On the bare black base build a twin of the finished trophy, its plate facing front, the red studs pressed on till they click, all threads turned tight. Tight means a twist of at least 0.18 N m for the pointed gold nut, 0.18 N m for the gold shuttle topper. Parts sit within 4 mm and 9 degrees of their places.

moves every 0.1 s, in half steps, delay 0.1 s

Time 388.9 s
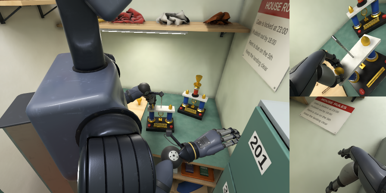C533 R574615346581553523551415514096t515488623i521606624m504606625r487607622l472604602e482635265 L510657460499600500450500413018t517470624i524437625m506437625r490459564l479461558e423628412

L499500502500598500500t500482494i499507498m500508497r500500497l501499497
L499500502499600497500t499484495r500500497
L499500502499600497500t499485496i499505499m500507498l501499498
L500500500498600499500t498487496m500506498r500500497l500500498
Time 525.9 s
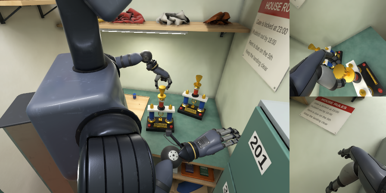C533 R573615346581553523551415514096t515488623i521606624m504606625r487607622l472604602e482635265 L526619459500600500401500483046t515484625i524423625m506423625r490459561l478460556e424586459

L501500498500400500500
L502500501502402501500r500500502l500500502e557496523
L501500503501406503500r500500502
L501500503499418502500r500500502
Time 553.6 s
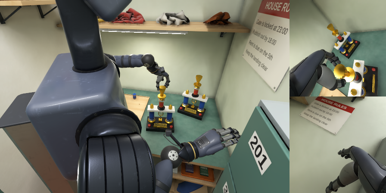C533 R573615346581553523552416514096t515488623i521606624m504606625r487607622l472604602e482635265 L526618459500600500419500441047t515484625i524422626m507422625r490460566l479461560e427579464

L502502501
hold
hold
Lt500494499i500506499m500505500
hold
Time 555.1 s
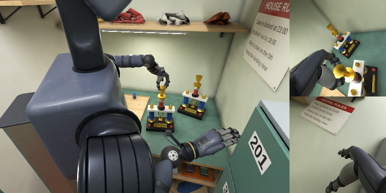C533 R573615346581553523551415514096t515488623i521606624m504606625r487607622l472604602e482635265 L526619459500600500419500441036t515480624i524428625m506428625r490460560l479460555e428579464

L502500501500508500500t501476494i498512498m500510497r500499497l500499498
L502500501500522500500t501479495i499510498m500508498l500499498
L500498500500532500500t500481496i499509498m500507498
L501500498500534500500t499482496i499509498m501506498r499499499l500499499
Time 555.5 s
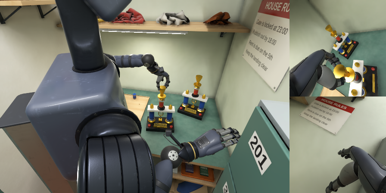C533 R573615346581553523551415514096t515488623i521606624m504606625r487607622l472604602e482635265 L526618459500600500414500450037t517480624i524428625m506428625r490459557l479459552e425580462

L503500499500528500500t497484496i499509498l500499499
Lt495483496r500499499
Lt493480495i500510498m500507498r500498499
Lt493477495i500512498m500508498
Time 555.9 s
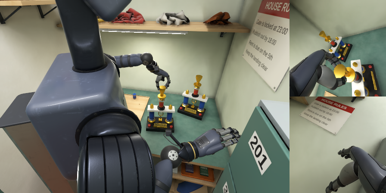C533 R573615346581553523551415514096t515488623i521606624m504606625r487607622l472604602e482635265 L526619459500600500407500463036t520480624i523428625m506429625r490458556l478458551e424581462

Lt492477494
L501498498500506500500
L501500498500512500500t491479495i499510498m501507498
L501500498498516499500t491481495
L501500498498518499500t490482495i499509498m501506498
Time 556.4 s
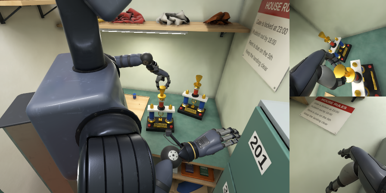C533 R573615346581553523551415514096t515488623i521606624m504606625r487607622l472604602e482635265 L526618459500600500405500467036t520480625i524428626m505429625r490457556l478458551e424581461

L503500499500514500500
Lt489483496i500508498m501505498
hold
L500498500500504500500t489481495i500509498m501506498
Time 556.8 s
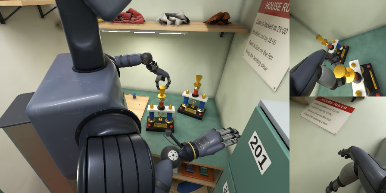C533 R573615346581553523551415514096t515488623i521606624m504606625r487607622l472604602e482635265 L526619459500600500404500473036t519480624i524428625m506429625r490457556l478458551e423581461

Lt489480494m501507498
Lt489479494
Lt494490498i499505499m501504499
Lt501500500i499500500m500501500
Lt500502500i500499500m500499500
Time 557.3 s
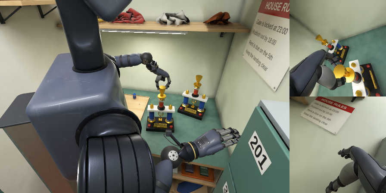C533 R573615346581553523551415514096t515488623i521606624m504606625r487607622l472604602e482635265 L526618459500600500403500474038t519481625i524428625m506428625r490457556l478458551e423581461

Lt499502500i500497500m500497500
Lt499503500i500496500m500496500
Li500497500
Lt499502500i500498500m500498500r500501501l500500501
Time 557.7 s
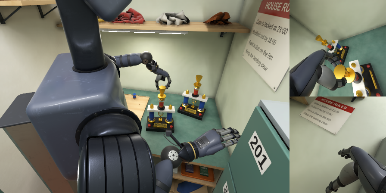C533 R573615346581553523551415514096t515488623i521606624m504606625r487607622l472604602e482635265 L526618459500600500403500475045t519484625i524424625m506424625r490457556l478458551e423581461

Lt498500500r500502504l500502504
L500502500500490500500t497500500i500499500m500499500r500501503l500501503
L500502500500470500500t498499500m501499500r500501506l501502505
L501500498500466500500t498499500l500500503e509490509
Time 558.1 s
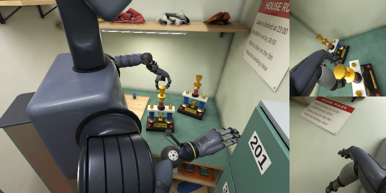C533 R573615346581553523551415514096t515488623i521606624m504606625r487607622l472604602e482635265 L526619459500600500406500465047t516485625i524423625m506423625r490459560l478460555e424581461

L501498498500478500500r500500504l500500503
L500500500500490500500r500500502
Lr500500502l501500501
Ll501500501
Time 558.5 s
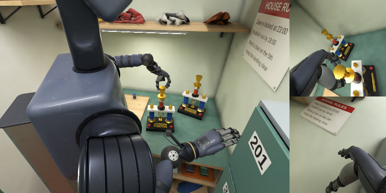C533 R573615346581553523552415514096t515488623i521606624m504606625r487607622l472604602e482636265 L526619459500600500410500456046t515484625i524423625m507423625r490459565l478460558e425580462

Lr500501501
Lr500501501l500501501
hold
Lt500495500i500504500m500504500
Li500505500m500505500
Lt500499500i500505500m500505500
Lt500497500i500501500m499500500
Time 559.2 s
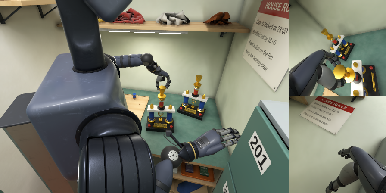C533 R573615346581553523551415514096t515488623i521606624m504606625r487607622l472604602e482636265 L526619459500600500410500456040t515482625i524427625m507427625r490460566l478461559e425580462

Lt501486497i499505499m500505498r500499498l501500499
Lt502474494i498510498m500510497r500500497l501500497
Lt503469491i498513497m500512496r500500497
Lt503471491m499512496r500500497l501500497
L502498501t503471491i499515496m499514496r500500497
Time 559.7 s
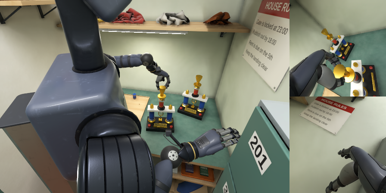C533 R573615346581553523551415514096t515488623i521606624m504606625r487607622l472604602e482636265 L526619459500600500410500456036t515479624i524428625m506428625r490460562l479461556e425580462

Lt502472492i499514497m500513496r500500497l500499498
L502498501500502500500t502474493i499513497m500512497r500500497l500500498
L502498501500514500500t502476494i498511498m500510497l500500498
L502498501500526500500t502479495i498510498m500509498r500499497l500499498
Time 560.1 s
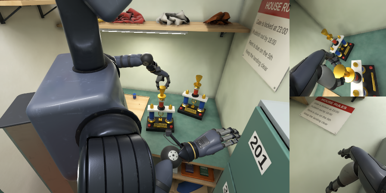C533 R573615346581553523551415514096t515488623i521606624m504606625r487607622l472604602e482636265 L526619459500600500409500460036t516480624i524428625m506428625r490460559l479460553e424581462

L501498498500534500500t500481496i499508498m500507498
L503498499500534500500t498483496m500506498l500499499
L502498496501522498500t495484496r499499499l500499499
L502498496t493483496
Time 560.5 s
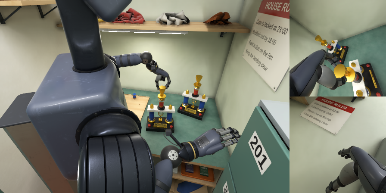C533 R573615346581553523551415514096t515488623i521606624m504606625r487607622l472604602e482636265 L526619459500600500402500479036t521480624i523428625m506430625r490459557l478459552e423581461

Lt492480495i500510498m501506498r500498499
Lt491477494i500511498m501507498
Lm501508498
L502498496500508500500t491477494
L502498496500516500500t490478494
